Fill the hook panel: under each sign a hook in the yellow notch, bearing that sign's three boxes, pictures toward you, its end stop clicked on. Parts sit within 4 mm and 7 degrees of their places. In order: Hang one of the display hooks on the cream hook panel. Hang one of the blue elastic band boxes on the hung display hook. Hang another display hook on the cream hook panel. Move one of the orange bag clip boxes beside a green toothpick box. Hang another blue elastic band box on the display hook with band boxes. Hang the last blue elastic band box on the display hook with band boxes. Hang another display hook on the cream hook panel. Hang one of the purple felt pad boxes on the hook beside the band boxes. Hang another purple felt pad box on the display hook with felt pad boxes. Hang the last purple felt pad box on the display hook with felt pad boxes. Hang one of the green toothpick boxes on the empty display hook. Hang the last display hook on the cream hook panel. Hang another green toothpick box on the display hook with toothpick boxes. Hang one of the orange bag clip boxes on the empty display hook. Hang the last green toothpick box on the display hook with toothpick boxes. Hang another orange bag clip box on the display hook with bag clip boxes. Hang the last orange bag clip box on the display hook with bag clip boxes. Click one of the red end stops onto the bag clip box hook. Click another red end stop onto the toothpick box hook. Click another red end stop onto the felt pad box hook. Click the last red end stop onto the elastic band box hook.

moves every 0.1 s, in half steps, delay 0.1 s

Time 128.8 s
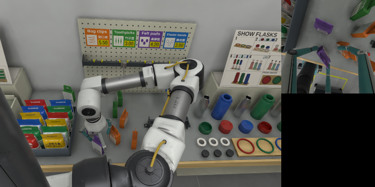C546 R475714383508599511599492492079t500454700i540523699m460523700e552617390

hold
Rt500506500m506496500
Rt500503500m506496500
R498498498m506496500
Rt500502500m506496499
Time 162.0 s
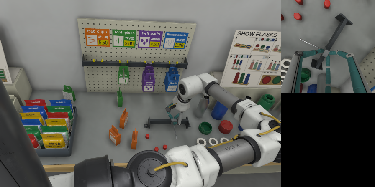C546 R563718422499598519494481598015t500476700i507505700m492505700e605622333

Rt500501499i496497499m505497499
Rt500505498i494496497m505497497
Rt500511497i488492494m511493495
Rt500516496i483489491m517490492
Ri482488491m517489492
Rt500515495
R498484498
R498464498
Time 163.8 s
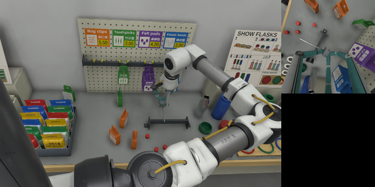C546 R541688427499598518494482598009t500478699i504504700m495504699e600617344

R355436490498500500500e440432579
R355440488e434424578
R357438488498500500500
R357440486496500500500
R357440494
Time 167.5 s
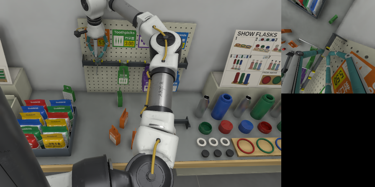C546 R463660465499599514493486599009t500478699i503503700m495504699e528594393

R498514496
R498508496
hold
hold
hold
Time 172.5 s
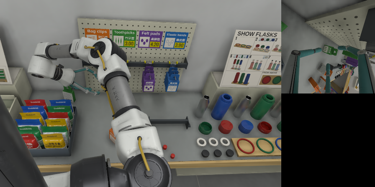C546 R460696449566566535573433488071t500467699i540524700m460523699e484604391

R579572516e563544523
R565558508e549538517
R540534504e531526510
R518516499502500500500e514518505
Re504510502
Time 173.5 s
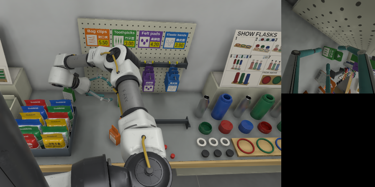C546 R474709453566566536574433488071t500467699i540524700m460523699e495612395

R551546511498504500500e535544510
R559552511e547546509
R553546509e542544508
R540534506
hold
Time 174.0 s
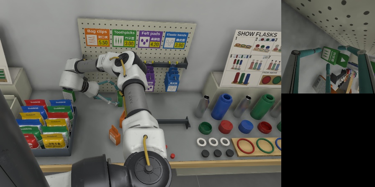C546 R484719455566567534574433487071t500467699i540524700m460523699e501618397

R510508497
hold
hold
hold
R498496498t500502500i494496500m505497500
hold
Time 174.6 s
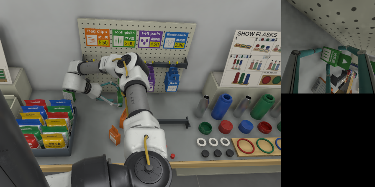C546 R486721455566567534574433487071t500467699i540523700m460523699e503620397

Ri494496500m505497500
Ri494497500m505498500
Ri494497499m505498500
Ri493497499
Ri493498499
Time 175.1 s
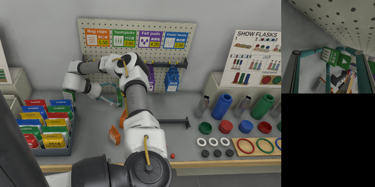C546 R486721455566567534574433487061t500468699i534519700m465520699e503620397

Ri494499499
Rm505498500
hold
Ri495500500
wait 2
R499482490
R501468478
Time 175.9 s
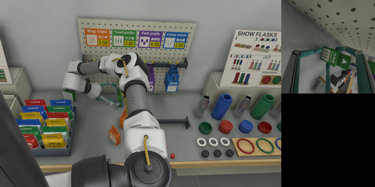C546 R486721455566567534573433487061t500468699i534519700m465520700e503620397

R502462456
R504464432
R505458414
R505446406
R505422414
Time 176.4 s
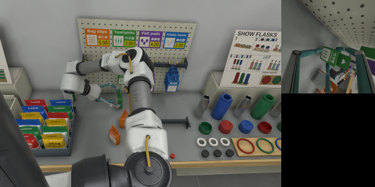C546 R487714446566567535574434487060t500468699i533519700m465519700e508613397

R504404426498498500500
R505396440492484502500
R505400450484466505500
R510414459478446505500
R510430467474430507500
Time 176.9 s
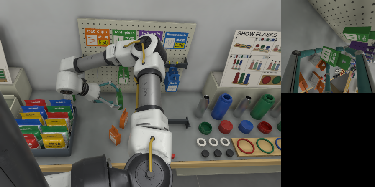C546 R488696431561569538576435496060t500468699i533519700m464519700e518598395

R513446473476420505500
R515452477480416503500e627450451
R515456477488414499500e629460445
R519458479494414496500e637468434
R527468482500414494500e650492426
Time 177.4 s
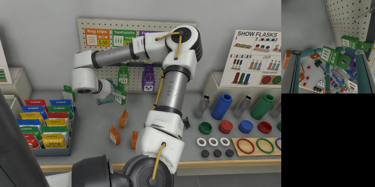C546 R489685427532578554565440547060t500468699i533519700m465519700e543585386

R537478488506414492500e672532414
R542490498514418491500e679572406
R542496508517426489500e669592400
R533500516518442491500e627588413
R519502519516460491500e585574437
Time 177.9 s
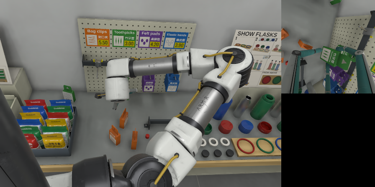C546 R494681426498574567523435572060t500468699i533519700m465519700e577592369

R507500516510478495500
R500500506506490498500
hold
R498498496
hold
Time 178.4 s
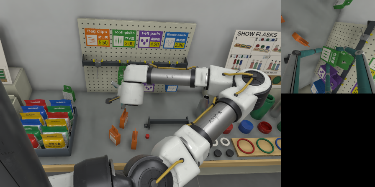C546 R497681429488569571507429570060t500468699i533519700m465519700e587601361

hold
R498496496499500512500
R498496496499498524500
R500500494500498530500
R502506494499498526500
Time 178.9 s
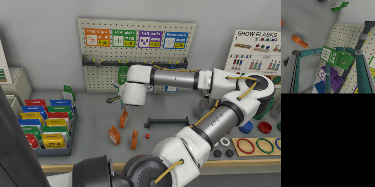C546 R496681429482569571513430571060t500468699i533519700m465519700e590603358

R500506496499500518500
hold
hold
hold
R498498498
hold
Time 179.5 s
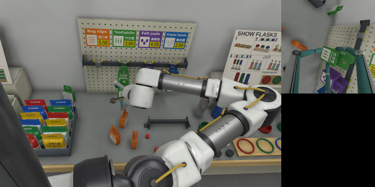C546 R496682429475567570520432571060t500468699i533519700m465519700e595608352

R498498504
R497498512502498498500
R495498524
R494498534
R495496548
R493496560
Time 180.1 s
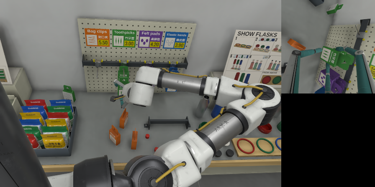C546 R496682433475566571519432571060t500468699i533519700m465519700e594608354

R494496564e485488521
R493496558e483488521
R494498540e491490513
R497502520
R498504504
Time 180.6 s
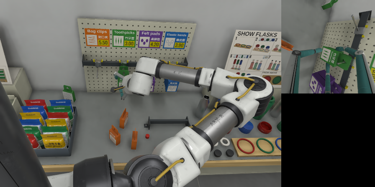C546 R495682445475567570519432571060t500468699i533519700m465519700e589605359

hold
hold
hold
Rt500493501i506503500m495503500
Ri507504501m494504501
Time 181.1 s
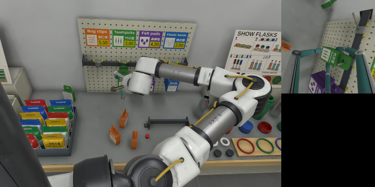C546 R495682446475566571518432571060t500468699i533519700m465519700e589605360

Rt500494500m493504500
Rt500495500i504502500m498502500
R498498498t500495500i501501499
Rt500495500
Rt500496499m501500499
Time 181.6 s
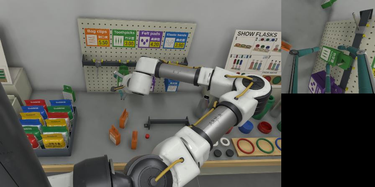C546 R495682446475566571519432571078t500458700i541523700m458523700e589605360

Rt500496499
Rt500498500
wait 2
Rt500507500i493496500m506497500
hold
Rt500507500i494497500m505497500
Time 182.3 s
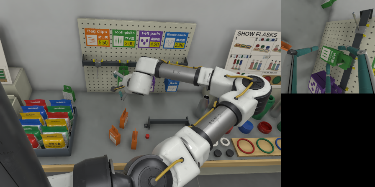C546 R495683446475566571519432571077t500455700i539522700m461522699e589605360

Rt500506500i494497500m505497500
Rt500506500i493497499m505497500
Rt500506500i493497499m506498500
Rt500504500
hold
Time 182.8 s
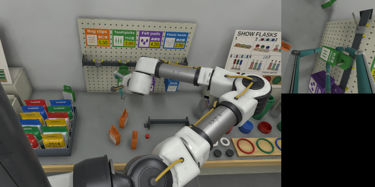C546 R495682446475566571519432571061t500466700i533518700m465519700e589605360

hold
R498496496i494499499
R498494498m505498499
R498494500
R498496504
R498498502
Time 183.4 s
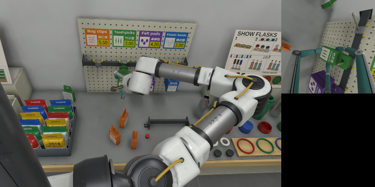C546 R495682446475566571519432571059t500468700i533518700m465518700e589605360

R498502500
hold
hold
hold
Rt500494500i506503500m494503500
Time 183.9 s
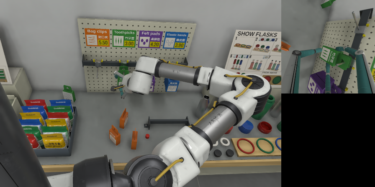C546 R495682447475566571518432571060t500468700i534518700m466519700e589605360

Ri507504501m493504501
Rt500494500i507504500m493504500
Rt500494500i504503500
Rt500494500i501501499m500501499
Rt500494500
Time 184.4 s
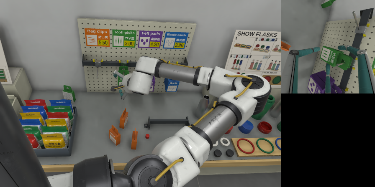C546 R495683447475566571519432571078t500459700i541523700m458523700e589605360

Rt500495500
hold
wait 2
R499488476
R501480452
R500474420496502500500
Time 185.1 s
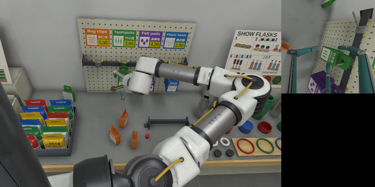C546 R495682446475566571518432571081t500453700i541523699m459523699e589605360

R496478400490508501500
R486490389476520501500e498482498
R477506383462534498500e466460536
R470520386450546497500e432444568
R466528390444554493500
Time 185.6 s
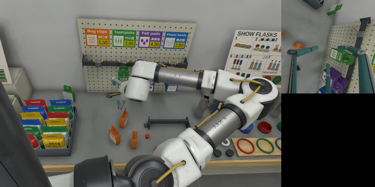C546 R494680426481574565526440576081t500453700i541523699m459523699e590603358

R464532394443560489500
R464534394447562485500
R464536398455560482500
R468536402463552482500e392490568
R476532421475538485500
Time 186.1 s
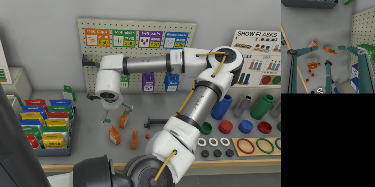C546 R489689402508594534556467576081t500453700i541523699m459523699e566593377

R483522443483524491500
R492512466
R497504484496506498500
hold
hold
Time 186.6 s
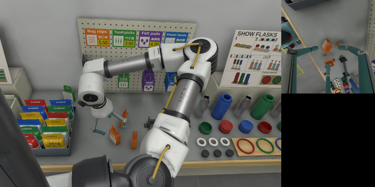C546 R486694390520596520567472568081t500453700i541523699m459523699e554593384

hold
R496518498
R496538498500500502500
R496562498
R496574500
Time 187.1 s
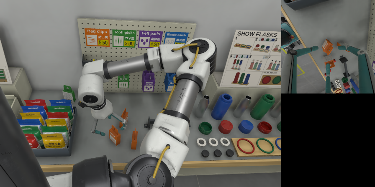C546 R486696390520596520568472568081t500453700i541523699m459523699e553594385

R498578498
R496576498e483542517
R498562498e489532511
R498546498
R500526496
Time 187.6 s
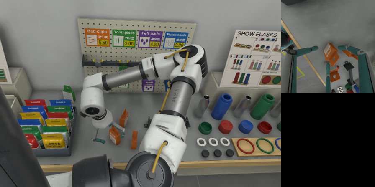C546 R486712390520596519568472568081t500453700i541523699m459523699e549603389

hold
hold
hold
hold
Ri494497500m506497500
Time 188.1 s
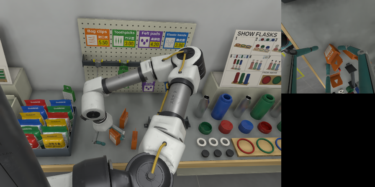C546 R486715390519596520568472568081t500453700i541523699m459523699e549605390

hold
Ri494497500m505497500
Ri495497500m505497500
Ri495497500m505497500
Ri495498500m505498500
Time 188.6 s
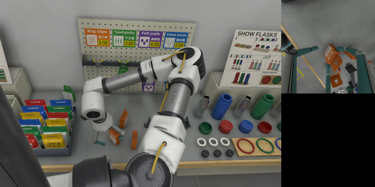C546 R486716390519596519568472568071t500453700i534519699m466520699e549605390

Ri495498500m505498500
Ri494499500m505498500
Ri493499499m506499500
Ri492499499m507499499
Ri491499499m508499499
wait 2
R498474498
R498446498
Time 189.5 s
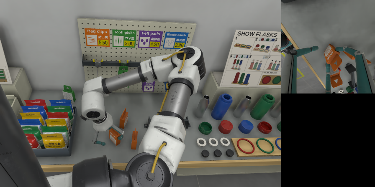C546 R486715390519596519568472568068t500453700i532518700m468519700e549605390

R498410500
R500388498
R496378502500498500500e532442468
R494382506498494500500e528442466
R483398525498482500500
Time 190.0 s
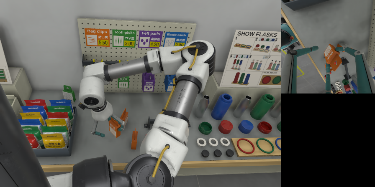C546 R485696390519596520568473568068t500453700i532518700m467518700e554596385

R474418545498468500500
R462442568496450500500
R453462587498438500500
R446474601498428502500
R444478607502422502500e496512506
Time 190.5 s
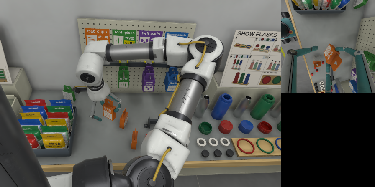C546 R479682403512597522544475586068t500453700i532518700m467518700e556590382

R444478607504424502500
R446480601506432500500
R454484581504450500500
R467488558504468500500
R482492531
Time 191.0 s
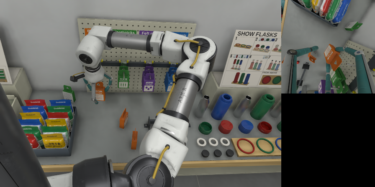C546 R467678425500597526499474597068t500453700i532518700m467518700e552592385

hold
R496498500502498500500
hold
hold
hold
R498494508
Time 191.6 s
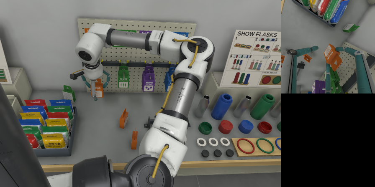C546 R465678428499596527495473596068t500453700i532518700m467518700e551593386

R499494518498502500500
R498494530
R496496538
R495494552
R494494564500500500500e479508511
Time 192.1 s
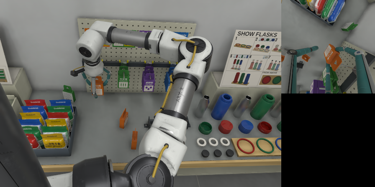C546 R465677432499597526496474596068t500453700i532518700m467518700e550594386

R494494574e473508514
R492496577
R494496564
R495496548
R497500526
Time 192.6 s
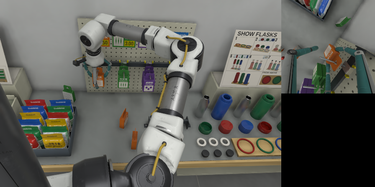C546 R464677447499597525496475597068t500453700i532518700m467518700e544595389

R497504510
hold
R498500498
hold
hold
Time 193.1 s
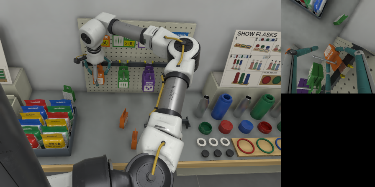C546 R464678451499597526496474597068t500453700i532518700m467518700e543597390

Ri506504501m494504501
Ri507504501m493504501
Rm493504501
Ri504502499m496502499
Ri503502499
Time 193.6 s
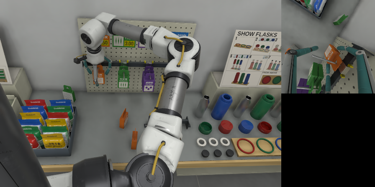C546 R464678451499597526496474597078t500453700i538522701m460523701e543596390

Ri502501499
hold
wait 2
R501492474t500505500i496497500m504498500
R501486450
R504476420t500505500i495498500m505497500
